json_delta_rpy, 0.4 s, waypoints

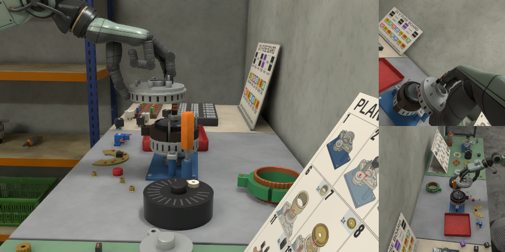R 517 -216 217, 32 -13 -94, 91 -25 34, 76, tips 20 8 148, 31 106 150, 8 101 150, -14 52 67. Base. Camera 238 -950 323, 45 86 -25, 89 -46 2

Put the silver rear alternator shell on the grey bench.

{"arm": {"position": {"x": -102.5, "y": -62.3, "z": -83.7}, "rotation": {"roll": 0.0, "pitch": 0.0, "yaw": -0.5}, "grip": 0.53, "thumb": {"thumb_x": 2.3, "thumb_y": 32.1, "thumb_z": -3.7}, "index": {"index_x": -1.3, "index_y": -20.2, "index_z": -1.2}, "middle": {"middle_x": -0.6, "middle_y": -11.7, "middle_z": -2.0}, "ring": {"ring_x": 0.0, "ring_y": 0.1, "ring_z": 0.0}}}
